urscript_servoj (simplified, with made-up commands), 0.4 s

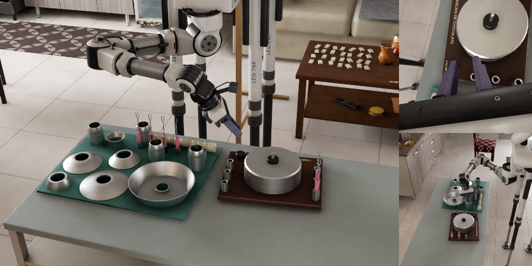R joints 51 93 -86 128 -62 63 -43, 555 204 158, -24 53 -81, 91 41 0, 24. Torso joints 668. Base. Camera 1915 576 1024, -80 -29 -53, -32 95 -4
servoj([0.8897, 1.6261, -1.5071, 2.2313, -1.0808, 1.1035, -0.7494])
rq_move(198)
set_torso([0.668])
set_base([0.000, 0.000, 0.0000])

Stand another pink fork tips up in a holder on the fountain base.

servoj([0.9189, 1.5648, -1.4896, 2.1397, -0.9802, 1.3619, -1.1340])
